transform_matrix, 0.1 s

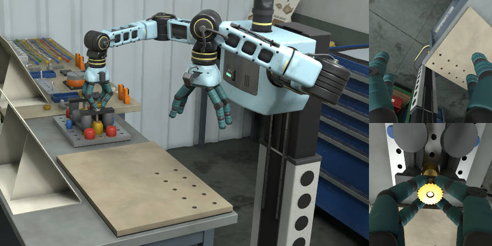R 428 -421 134, 0 1 -100, -100 -9 0, 10, tips 19 -13 130, 19 13 130, -19 15 131, -19 -15 131. L 434 316 334, 0 0 -100, 57 -82 0, 112, tips 19 66 131, 19 -66 131, -19 -66 131, -19 66 131. Base. Camera 1139 1526 831, -45 -82 -35, -88 46 5
right matrix: 0.088 -0.996 0.003 0.428 -0.996 -0.088 0.007 -0.421 -0.007 -0.004 -1.000 0.134; gripper: 0.010; thumb: 0.019 -0.013 0.130; index: 0.019 0.013 0.130; middle: -0.019 0.015 0.131; ring: -0.019 -0.015 0.131
left matrix: 0.824 0.567 -0.001 0.434 0.567 -0.824 0.000 0.316 -0.001 0.000 -1.000 0.334; gripper: 0.112; thumb: 0.019 0.066 0.131; index: 0.019 -0.066 0.131; middle: -0.019 -0.066 0.131; ring: -0.019 0.066 0.131
base: 0.000 0.000 0.000

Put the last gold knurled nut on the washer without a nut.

right matrix: -0.540 -0.842 0.006 0.428 -0.842 0.540 0.004 -0.420 -0.007 -0.003 -1.000 0.134; gripper: 0.000; thumb: 0.018 0.000 0.125; index: 0.021 -0.008 0.119; middle: -0.017 -0.009 0.119; ring: -0.017 0.008 0.120
left matrix: 0.824 0.567 -0.001 0.433 0.567 -0.824 -0.001 0.316 -0.001 0.000 -1.000 0.334
